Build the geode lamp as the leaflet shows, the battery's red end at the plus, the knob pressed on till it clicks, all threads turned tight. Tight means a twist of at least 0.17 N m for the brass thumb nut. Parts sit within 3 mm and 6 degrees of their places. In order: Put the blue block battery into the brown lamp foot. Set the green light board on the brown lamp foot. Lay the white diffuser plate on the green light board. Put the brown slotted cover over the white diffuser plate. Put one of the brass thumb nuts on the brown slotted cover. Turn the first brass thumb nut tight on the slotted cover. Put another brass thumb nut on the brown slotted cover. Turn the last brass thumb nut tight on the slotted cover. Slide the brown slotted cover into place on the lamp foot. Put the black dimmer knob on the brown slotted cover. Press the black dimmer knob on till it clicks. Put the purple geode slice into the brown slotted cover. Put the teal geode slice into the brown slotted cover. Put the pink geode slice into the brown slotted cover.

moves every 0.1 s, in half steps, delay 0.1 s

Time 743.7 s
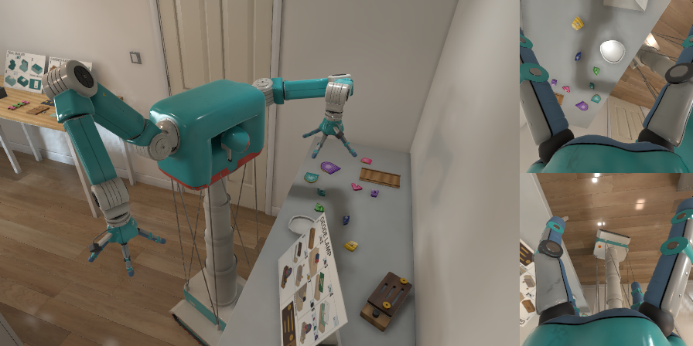C535 R410682413501600501465500594126t500427623i596500609m500572623r405500610e383575454 L564654516500600500437500422126t500603602i603500601m500397601r397500601e581620584

L500500504500498500500i500500501m500500501r500500501
L502506518500488500500t500492507i490500509m500510509r510500509e502492522
L506516536500476500500t500489509i487500510m500513510r513500510e502484542
L510528558500460500500t500492506i487500509m500513509r513500509e504494564
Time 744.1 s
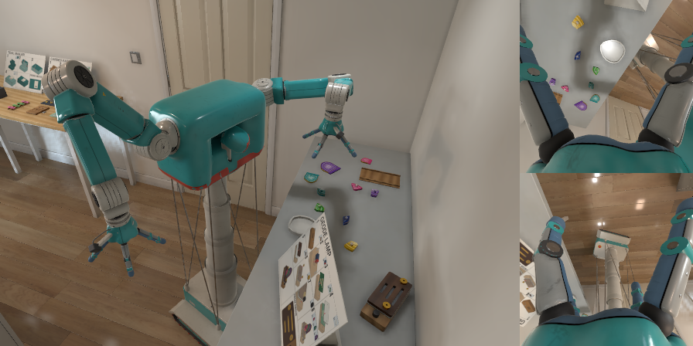C535 R410682413501600501465500594126t500427623i596500609m500572623r405500610e383575454 L564655517500600500440500420126t500602603i599500605m500401605r400500605e582619586

L514540574502446500500i495500504m500505504r505500504
L516546586502438502500t500500498i495500504m500505504r505500504
L518552594502432502500t500494504i496500503m500504503r504500503
L518552596502430500500t500493505i498500501m500503502r502500501
